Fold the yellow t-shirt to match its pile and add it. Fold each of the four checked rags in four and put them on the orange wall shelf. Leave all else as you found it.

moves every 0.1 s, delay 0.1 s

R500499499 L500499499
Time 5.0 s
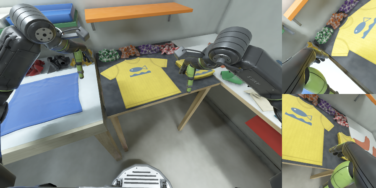C549 R548577335500600500502500600096t515488623i521606624m504606625r487607622l472604602e612563285 L441569347500600501498501400096t515512623i521394624m504394625r487393622l472396602e389564286

B502497503
B506488511
B512476523
B519465534
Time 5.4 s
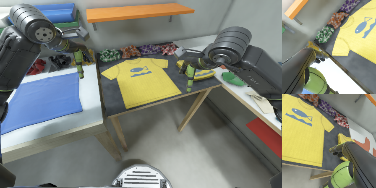C549 R549576335501600501502499600096t515488623i521606624m504606625r487607622l472604602e613563283 L442569348501600501498501400096t515512623i521394624m504394625r487393622l472396602e390564288

B524457542
B528450548
B531446552
B532445554
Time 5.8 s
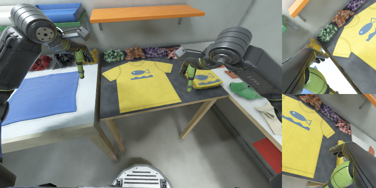C549 R548577335500600500502500600096t515488623i521606624m504606625r487607622l472604602e613563285 L441569348500600501498501400096t515512623i521394624m504394625r487393622l472396602e389564286

B530447552
B527451548
B524458542
B519467533
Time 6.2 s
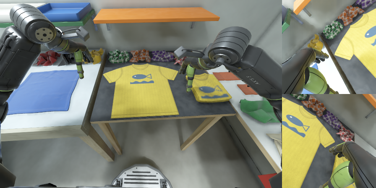C549 R548577335500600500502500600096t515488623i521606624m504606625r487607622l472604602e610563282 L441569347500600501498501400096t515512623i521394624m504394625r487393622l472396602e387564286

B512477523
B506489511
hold
hold
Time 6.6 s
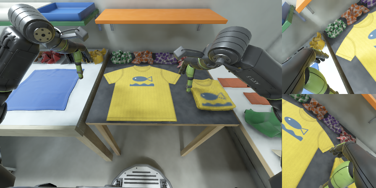C549 R547577334500600500502500600096t515488623i521606624m504606625r487607622l472604602e612562285 L441569347500600501498501400096t515512623i521394624m504394625r487393622l472396602e388564285

hold
hold
hold
hold
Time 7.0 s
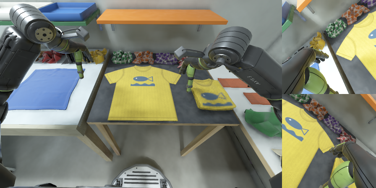C549 R548577335500600500502500600096t515488623i521606624m504606625r487607622l472604602e612563285 L441569347500600501498501400096t515512623i521394624m504394625r487393622l472396602e389564286

hold
hold
R498500495500497500500t500508501i500493501m500492500r500492500l500494503 L505502492500503500500t500492501i500507501m500508500r500508500l500506503
R497501491500494500500t500512501i500488501m500488500r500488500l500491505 L511505486500506500500t500489501i500512501m500512500r500512500l500509505
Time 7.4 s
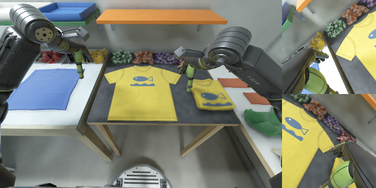C549 R547577333500600500499500600094t515493624i521601625m504602625r488602622l472601604e613563285 L443570345500600501495501400094t515507624i521399625m504398625r488398622l472399604e389564285

R496503487500490500500t500513501i500486501m500488500r500488500 L517508478500510500500t500487501i500514501m500512500r500512500
R495505484500487500500t500512500i500489500m500488500r500488500l501494503 L521511473500512500500t500488500i500511500m500512500r500512500l501506503
R494507483500486500500t500512500i500489500m500488500r500488500l501491503 L522513472500513500500t500488500i500511500m500512500r500512500l501509503
R494508484500487500500t500512500i500489500m500488500r500488500l501490502 L521514474500514500500t500488500i500511500m500512500r500512500l501510502
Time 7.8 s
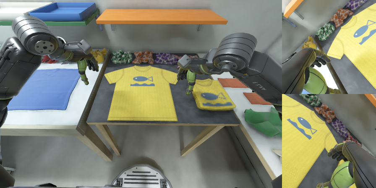C549 R545580327501600500480500598062t515508624i521585626m504586625r488586622l473590609e616564281 L451575335500600501477501403062t515492624i521415626m504414625r488414622l473410609e388567283

R494509485500487500500t500511500i500489500m500488500r500489500l500489501 L520514476500514500500t500489500i500511500m500511500r500511500l500512501
R494509486500486500500t500509500i500497500m500498500r500495500 L519514477499514500500t500491500i500503500m500502500r500505500l500507500
R494510487500486501500t500501500i500497500m500496500r500496500 L517515478499514500500t500498500i500503500m500504500r500504500
R495511488500486501500t500502500i500496500l500497500 L515516480500513499500t500499500i500503500m500502500l500502500
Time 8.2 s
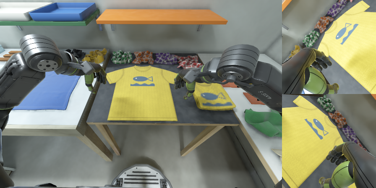C549 R543584322500600500463500593047t515517624i521579626m504580625r488578622l473581609e619566276 L458581327499600500460500408047t515483624i521421626m504420625r488421622l473419609e387571281

R495512488500486500500t501514498i500489499m500493499 L514516482500513499500t501487498i500511499m500506499l500502500
R495513489500486500500t500505499i500497499m500498499 L512516484500514500500t500500499i500501500m500501500
R496514491500486500500t500497500i500503500m500501500 L510517486500514500500t500502500
R496514492500486500500m500502501 L509517488499513500500
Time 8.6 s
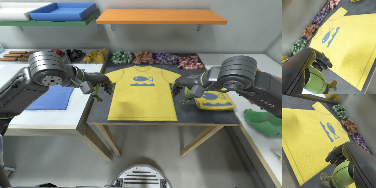C549 R541590318500600500444500583037t515522624i521573625m504575625r488577622l473579609e621569272 L463589320500600501442500419040t515480624i521426626m504424625r488423622l473421609e385575277

R496514493500487500500 L508517490499513500500
R497514493500488500500 L506517491500513500500
R497515494500492500500 L504518493500508500500
R497517495500496500500 L504519494500503499500
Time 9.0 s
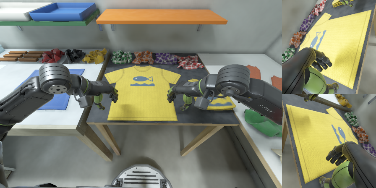C549 R539596316500600500431500572044t515517624i521576625m504576626r488577622l473579609e623571268 L466596316499600500429500429044t515483624i521424626m504423625r488423622l473421609e384578274

R498519496 L503520496
R498520497 L502519497
R498517497 L501516497
R499512498 L500512498
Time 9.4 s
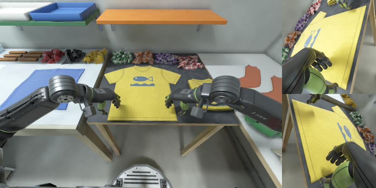C549 R538605314500600500430500571044t515517624i521576625m504576626r488577622l473579609e623574266 L467606315500600500429500430044t515483624i521424626m504423625r488423622l473421609e384582270

R500506499 L500506499
hold
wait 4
R499498499 L500498499
hold
